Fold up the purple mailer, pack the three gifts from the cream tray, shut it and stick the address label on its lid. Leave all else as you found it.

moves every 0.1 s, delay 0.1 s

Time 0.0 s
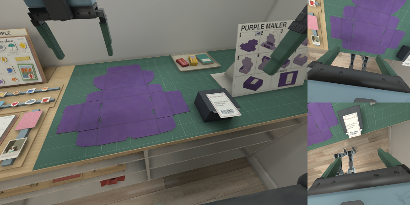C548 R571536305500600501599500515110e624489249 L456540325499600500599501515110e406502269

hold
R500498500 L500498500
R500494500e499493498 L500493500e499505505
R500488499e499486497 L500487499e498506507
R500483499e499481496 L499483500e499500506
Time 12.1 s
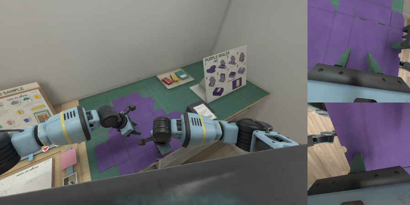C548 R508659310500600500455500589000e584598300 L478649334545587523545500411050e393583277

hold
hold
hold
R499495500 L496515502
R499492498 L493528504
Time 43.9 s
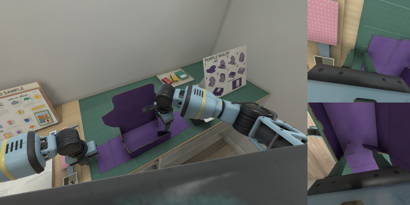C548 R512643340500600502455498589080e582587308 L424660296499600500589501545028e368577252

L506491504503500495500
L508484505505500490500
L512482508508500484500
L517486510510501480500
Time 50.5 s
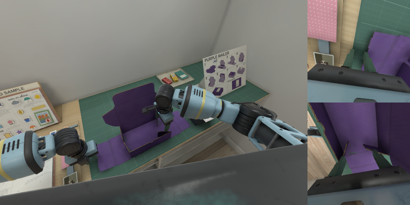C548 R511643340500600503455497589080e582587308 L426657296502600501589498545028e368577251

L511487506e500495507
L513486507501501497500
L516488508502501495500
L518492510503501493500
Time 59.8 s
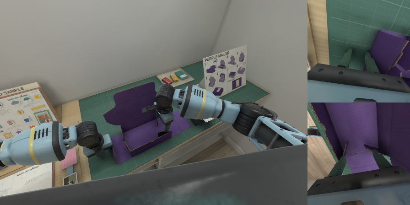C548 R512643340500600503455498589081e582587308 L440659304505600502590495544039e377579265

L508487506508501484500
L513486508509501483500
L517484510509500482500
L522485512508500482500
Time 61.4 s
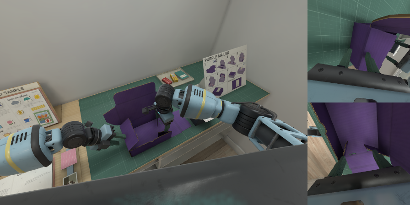C548 R511643340500600503455498589080e582587308 L461642315555579527571438534041e371579255

L510498508501500511500
R498511498 L513500510503500514500
R499511498 L513505510505499517500
R499511498 L509510509506496523500
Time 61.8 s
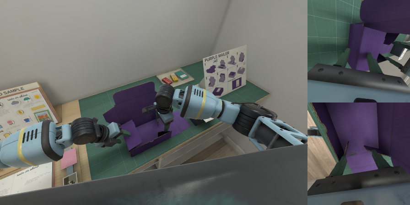C548 R511643339499600502455498589076e582587308 L465642318541586530580450532052e376581262

L504513507506494529500e539508536
L502513507506491533500e549508539
L500513507508489534500e555510535
L496516505511491526500
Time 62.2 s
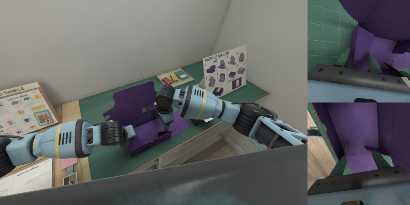C548 R511643339499600502455497589075e582587308 L467646321498591541591485538052e392584276

L493520502512495517500
L493515499508497509500
R499511498502501501500
L499501501500500501500
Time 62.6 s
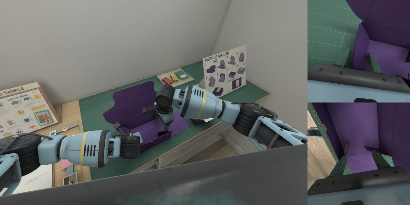C548 R511643339499600502455498589076e582587308 L465652321475582552590499544052e405590281

hold
L498502500499500500460
L495504498499500500460
L492506497500500500460
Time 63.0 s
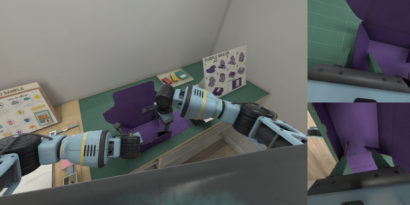C548 R511643339499600502455497589075e582587308 L465652321476582552590499543043e405590281

L492506498500500501463
L497506500
L501504502
L502502503
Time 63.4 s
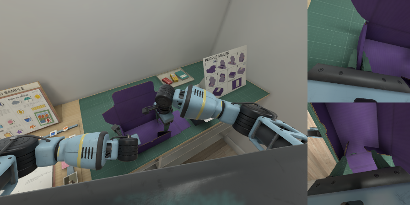C548 R511643339499600502455497589075e583587308 L463653320474581552590501544011e403590280

L503500503
L503499503
L504497503
L504496502
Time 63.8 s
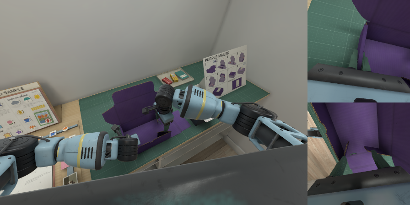C548 R511643339499600502455497589075e583587308 L462653320474581552590501544009e403590280

hold
hold
hold
L503504501500500498507
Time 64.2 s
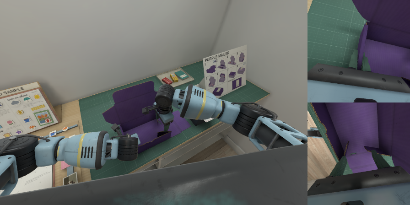C548 R511643339499600502455497589075e583587308 L462653320473581551590502544008e403590280

L502511500e500502499
L502512500
R501508500 L502514500499501499507
R503492501501503500500 L502515500
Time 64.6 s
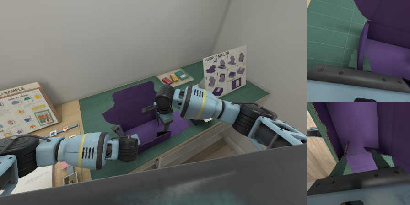C548 R511643339499600503455497589075e582587308 L462655321474581552590501544010e403590280

R506475503501508500500 L502516500
R514472511501519501500 L501517501
R523485516499531501500 L501518501
R527495518498536500500 L501519501
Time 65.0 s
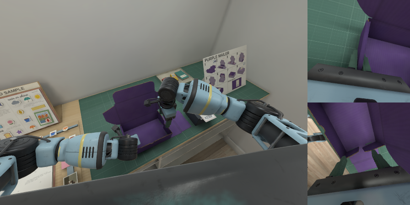C548 R516635342499600503475497597075e585585309 L463656320475583550590500544010e403590280

R526498519498537500500 L500520501
R495502499500494500500 L500501502500500500500
hold
hold
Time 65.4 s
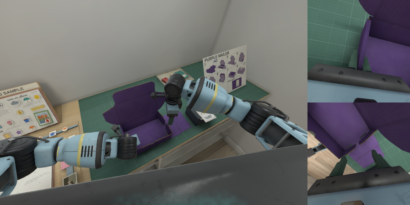C548 R519635342499600501492499600075e588585306 L463656319476584548590500544009e402590278

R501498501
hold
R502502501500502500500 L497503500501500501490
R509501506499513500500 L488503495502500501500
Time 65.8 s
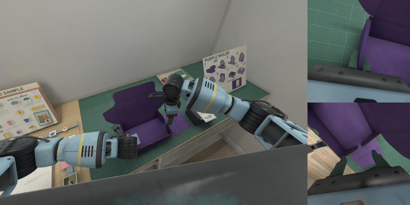C548 R519634343499600502492498600075e588585307 L462656320476584548590501544009e403590279

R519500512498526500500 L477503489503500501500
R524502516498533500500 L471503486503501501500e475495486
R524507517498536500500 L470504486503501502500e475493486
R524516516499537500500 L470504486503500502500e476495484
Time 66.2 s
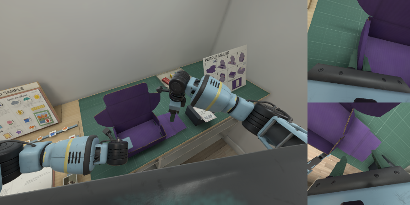C548 R528634349500600500531500595075e590585306 L453655316476583551590500544011e395589275

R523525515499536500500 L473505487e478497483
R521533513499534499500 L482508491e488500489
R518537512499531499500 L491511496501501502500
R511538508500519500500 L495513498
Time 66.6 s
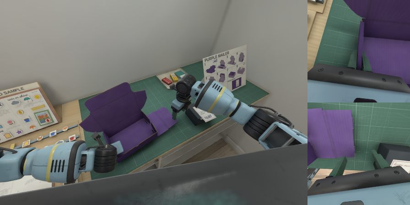C548 R537646355501600498576500565075e592589303 L445655312476582552590498544011e387587270

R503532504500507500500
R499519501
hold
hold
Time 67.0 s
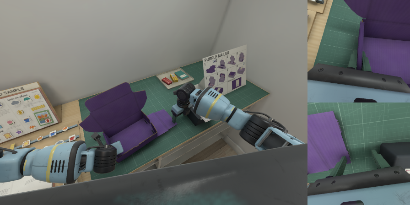C548 R540657356501600498583501556075e590594301 L445655312475582552590499544011e386587270

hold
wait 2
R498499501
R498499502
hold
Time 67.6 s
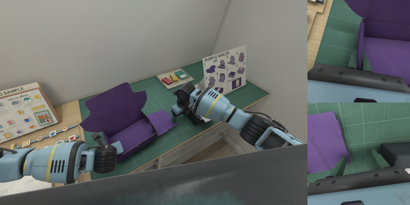C548 R539657356501600498583500556075e590594301 L445655312475582552590499544011e386587270

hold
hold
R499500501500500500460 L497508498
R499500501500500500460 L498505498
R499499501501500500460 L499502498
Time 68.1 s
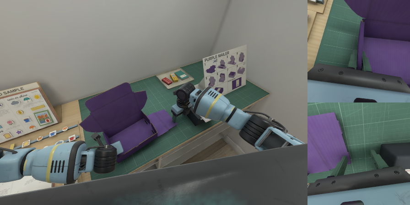C548 R539657356501600498583501556063e590594301 L445655312475582552590499544011e387587269

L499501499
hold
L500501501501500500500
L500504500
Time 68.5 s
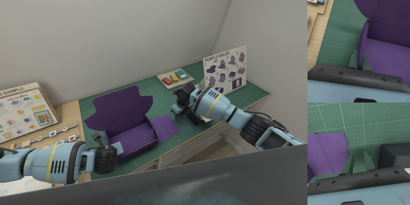C548 R539656356501600499583500556030e590594301 L445655311474581552590500544009e387587270

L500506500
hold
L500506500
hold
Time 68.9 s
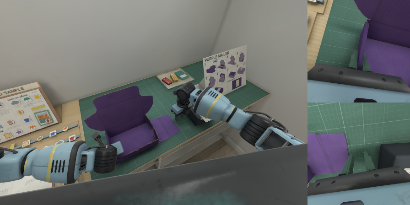C548 R539657357501600499583500556030e590594301 L445655312475582552590500544008e387587270

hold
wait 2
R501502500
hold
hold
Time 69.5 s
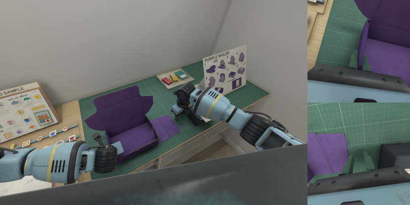C548 R540657356501600499583500556030e590594301 L445655312475582552590500544008e387587270

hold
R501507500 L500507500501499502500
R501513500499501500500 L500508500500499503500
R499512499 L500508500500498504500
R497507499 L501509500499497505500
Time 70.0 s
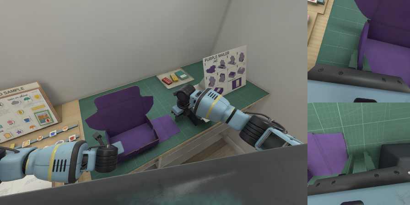C548 R540660356501600498583500556030e590595300 L445655312474582551590501544008e388587270

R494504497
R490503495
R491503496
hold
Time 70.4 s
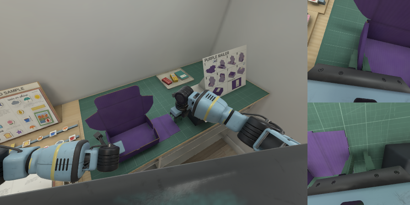C548 R538661355501600499583499555028e588596300 L446655312472582550589503545009e389588271

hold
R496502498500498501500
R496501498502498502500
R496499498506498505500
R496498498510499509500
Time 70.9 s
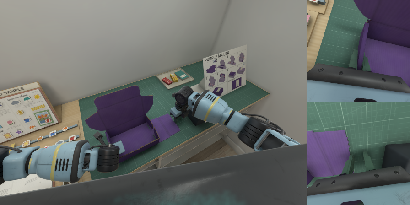C548 R538661355501600500583499556028e589596299 L446655312472582550589503545009e389588271

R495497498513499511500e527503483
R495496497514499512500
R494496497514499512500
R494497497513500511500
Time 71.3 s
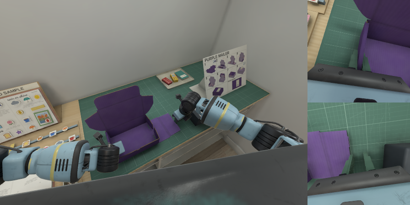C548 R538659355488597520583499556028e600597292 L446655312472582551589503545009e389588271

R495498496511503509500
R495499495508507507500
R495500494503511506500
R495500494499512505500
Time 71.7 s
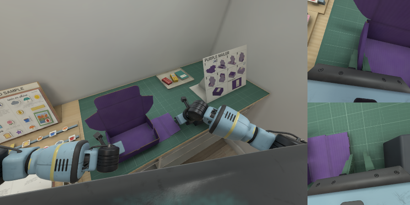C548 R538658355480589540588499548028e607600283 L446655312472582551589503545009e389588271

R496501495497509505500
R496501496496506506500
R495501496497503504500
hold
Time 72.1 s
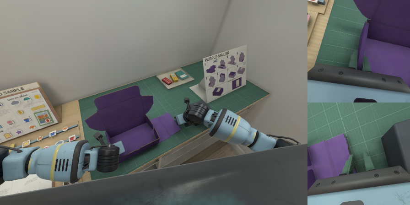C548 R538658354480589541593505536028e607602282 L446655312472582551589503545009e389588271

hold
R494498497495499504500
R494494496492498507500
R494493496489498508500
